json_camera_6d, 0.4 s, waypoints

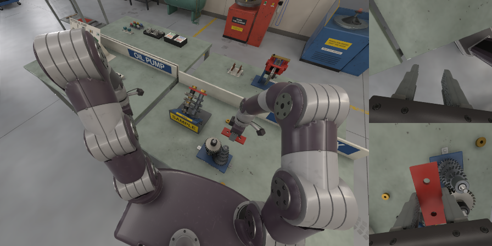R 252 61 734, 0 55 83, -54 70 -46, 42. L -265 -20 708, -1 56 83, 42 75 -51, 44. Base. Camera 1683, 0 -55 -84
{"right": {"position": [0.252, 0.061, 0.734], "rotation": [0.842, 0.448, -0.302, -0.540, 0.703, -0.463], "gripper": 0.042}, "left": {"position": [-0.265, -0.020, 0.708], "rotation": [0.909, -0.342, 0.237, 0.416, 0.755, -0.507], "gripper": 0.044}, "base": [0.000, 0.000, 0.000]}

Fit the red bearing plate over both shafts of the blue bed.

{"right": {"position": [0.226, 0.046, 0.732], "rotation": [0.837, 0.457, -0.301, -0.547, 0.697, -0.464], "gripper": 0.031}, "left": {"position": [-0.265, -0.020, 0.708], "rotation": [0.909, -0.342, 0.237, 0.416, 0.755, -0.506], "gripper": 0.044}, "base": [0.000, 0.000, 0.000]}
